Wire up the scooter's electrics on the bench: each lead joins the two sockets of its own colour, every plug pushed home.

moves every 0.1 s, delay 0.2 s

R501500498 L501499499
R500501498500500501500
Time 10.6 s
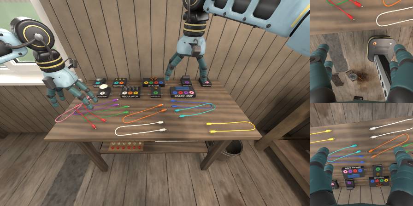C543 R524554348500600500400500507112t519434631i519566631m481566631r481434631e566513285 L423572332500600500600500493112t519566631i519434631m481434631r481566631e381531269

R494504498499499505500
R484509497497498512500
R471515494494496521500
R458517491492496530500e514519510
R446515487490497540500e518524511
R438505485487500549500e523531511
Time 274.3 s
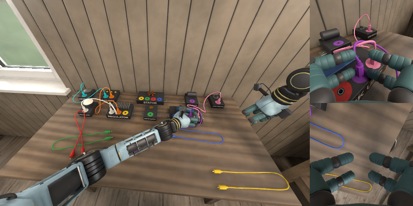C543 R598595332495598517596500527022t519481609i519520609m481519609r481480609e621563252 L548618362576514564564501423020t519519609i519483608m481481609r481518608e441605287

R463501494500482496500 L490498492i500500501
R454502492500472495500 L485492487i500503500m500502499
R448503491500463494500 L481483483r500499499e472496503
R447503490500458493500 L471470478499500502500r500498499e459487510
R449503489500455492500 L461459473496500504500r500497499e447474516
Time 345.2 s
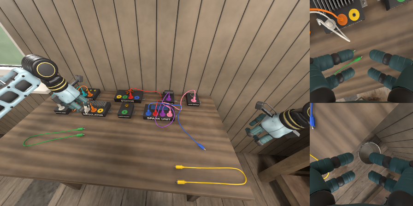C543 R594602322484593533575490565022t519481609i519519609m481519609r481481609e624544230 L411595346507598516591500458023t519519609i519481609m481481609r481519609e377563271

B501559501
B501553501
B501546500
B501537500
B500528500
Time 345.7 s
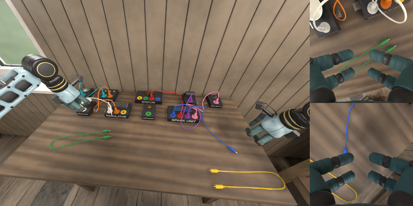C543 R595602322484593533575489565022t519481609i519519609m481519609r481481609e625544230 L412595346508598516591500458023t519519609i519481609m481481609r481519609e378563271

B500517500
hold
hold
R503502499499500500500 B500500500
R501510498496500498500
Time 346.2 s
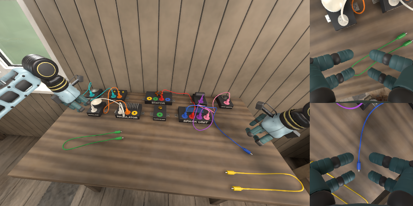C543 R595602322484593533575489565022t519481609i519519609m481519609r481481609e626544230 L412595346508598516591500458023t519519609i519481609m481481609r481519609e379563271

R500521497490500496500
R502538496481501492500e497581533
R506550496474501489500e487590547
R504549497477501490500e484568541
R501540497485500493500e487538526
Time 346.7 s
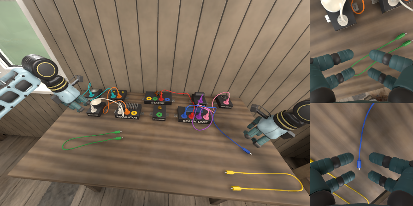C543 R596609321488596524575493566022t519481609i519519609m481519609r481481609e626557235 L412595346507598516591500458023t519519609i519481609m481481609r481519609e378563271

R499524497
hold
hold
hold
hold
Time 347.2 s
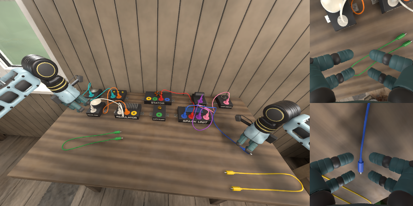C543 R597624319497600502575501566022t519481609i519519609m481519609r481481609e621575245 L411595346507598516591500458023t519519609i519481609m481481609r481519609e378563270

hold
hold
R500503498
R500508498500501499500
R500514498500502499500
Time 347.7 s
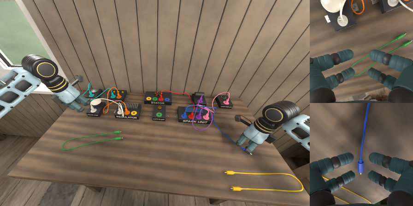C543 R597625319497600503575501566022t519481609i519519609m481519609r481481609e621575245 L411595346507598516591500458023t519519609i519481609m481481609r481519609e378563271

R499518498
R499519498
R500518499501501500500
R500514499
R500510499
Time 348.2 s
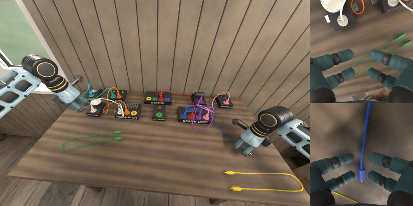C543 R596631319498600502576500565022t519481609i519519609m481519609r481481609e620576244 L411595346507598516591500458023t519519609i519481609m481481609r481519609e378563271

hold
R500505499500500500500
hold
Rm500500502r500499502
hold
hold
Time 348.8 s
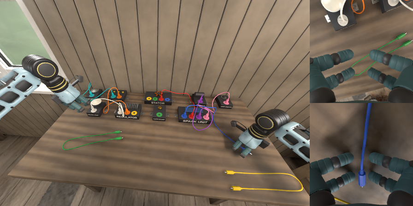C543 R597634319499600503577499564022t519481609i519519609m481519608r481482608e620577245 L412595347507598516591500458023t519519609i519481609m481481609r481519609e378563271

Rt500505500i500495500m500496501r500503501
R500504499
Rr500504501
Rt500504501i500495501m500496502r500503502
Rt500504501i500496501r500503502
Rt500504501i500496501m500497502r500503502
Rt500505500i500495500m500502501r500499501
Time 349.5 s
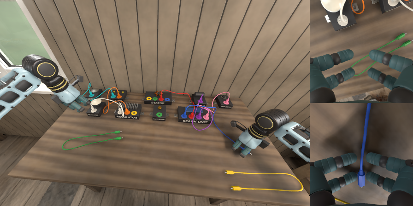C543 R597634319499600503577499564011t519486608i519514609m481515607r481486607e620577245 L412595347507598516591500458023t519519609i519481609m481481609r481519609e378563271

Rt500505500i500495500m500502501r500498501
Rt500505500i500495500
Rt500505500i500495500
Rt500503497i500495496m500496498r500504498
Rt500509492i500485487m500485490r500515490
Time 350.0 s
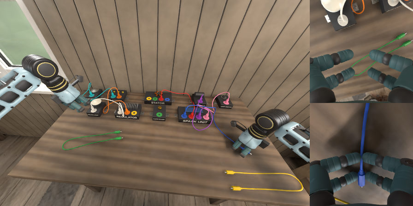C543 R597634319499600503577499564000t519493609i519509609m481514608r481486608e620577245 L411595347507598516591500458023t519519609i519481609m481481609r481519609e378563271

Rt500515485i500478476m500478480r500522480
Rt500516485i500477475m500478479r500522479
Ri500479477r500521480
hold
Ri500480478
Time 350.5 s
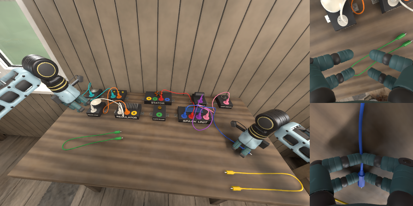C543 R597634319498600503577499564000t519496606i519505607m481511606r481489606e620577244 L411595346507598516591500458023t519519609i519481609m481481609r481519609e378563271

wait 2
R500494499500500500500
R500484499
R500469499502501500500
R500454499504501501500
R498438502507502502500
R494426506509503503500
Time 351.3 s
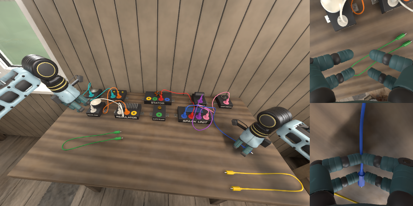C543 R596630319499600503577499564000t519496606i519505607m481511606r481489606e620576244 L411595346507598516591500458023t519519609i519481609m481481609r481519609e377563270

R488421513512504505500
R483420520514504506500
R477424527516504507500
R472428532517504508500
R467432536518505509500e488495540
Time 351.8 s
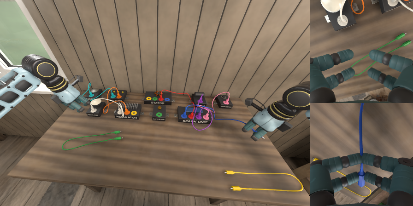C543 R593599324494598518580494559000t519496606i519505607m481511606r481489606e622570246 L411595346507598516591500458023t519519609i519481609m481481609r481519609e378563271

R464436539519505509500e485492542
R459443542520505510500e482495541
R453453545521505511500e477499542
R447467548521505511500
R443480549521505511500
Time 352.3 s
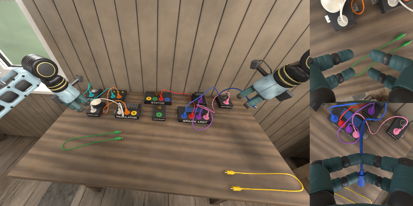C543 R579571340485589543585490551000t519496606i519505607m481511606r481489606e616569263 L411595346507598516591500458023t519519609i519481609m481481609r481519609e378563271

R441491549522504511500
R440500549522504512500e468524526
R441509548521503512500
R443518548521503512500
R447528546520503512500
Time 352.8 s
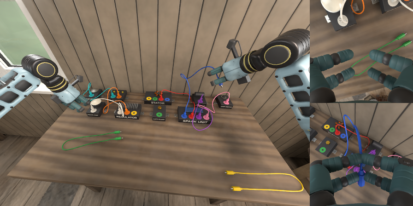C543 R555562361476569568590490542000t519496606i519505607m481511606r481489606e604573277 L411595346507598516591500458023t519519609i519481609m481481609r481519609e378563270

R451537544520503512500
R455546542519502511500
R458552540518501510500
R461558538516501510500
R464561535515501509500
